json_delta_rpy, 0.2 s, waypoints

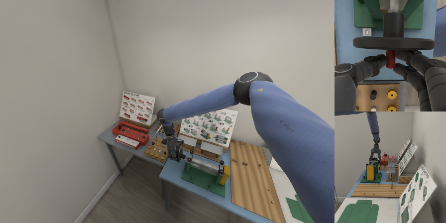R 618 187 94, -6 -26 -96, -100 3 5, 11, tips 0 -17 176, 15 17 178, -15 16 178. Base. Camera 139 36 829, 75 35 -56, 42 -91 0

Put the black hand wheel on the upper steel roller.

{"arm": {"position": {"x": 0.6, "y": -2.8, "z": 0.8}, "rotation": {"roll": 0.6, "pitch": -0.4, "yaw": 0.5}, "grip": 0.00, "thumb": {"thumb_x": 0.0, "thumb_y": 20.5, "thumb_z": -9.4}, "index": {"index_x": 0.0, "index_y": -16.7, "index_z": -6.9}, "middle": {"middle_x": 0.0, "middle_y": -17.9, "middle_z": -8.0}}, "base": {"forward": 0.1, "left": 0.1, "turn_left": 0.0}}
